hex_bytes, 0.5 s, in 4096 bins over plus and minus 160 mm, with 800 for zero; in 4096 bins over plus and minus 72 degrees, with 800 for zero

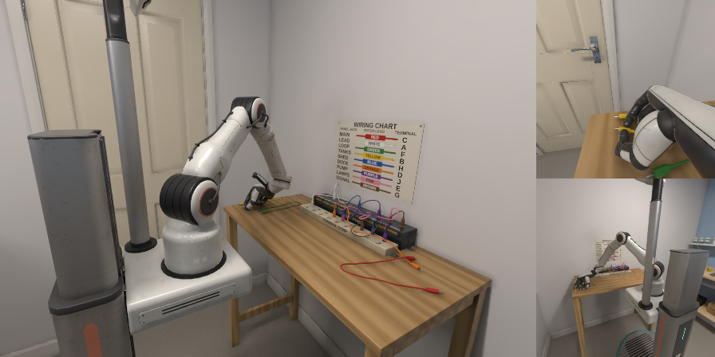R -117 472 1271, -60 80 2, -8 -9 99, 0, tips 26 51 154, 26 79 156, 9 62 92, -14 58 83, -30 58 75. Base. Camera 472, 0 24 97, 100 -1 0

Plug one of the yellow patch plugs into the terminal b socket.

8337954307406F7768FFF8007EC81380380F81280181A7E87FB81A7EE7FC8067F3800800800
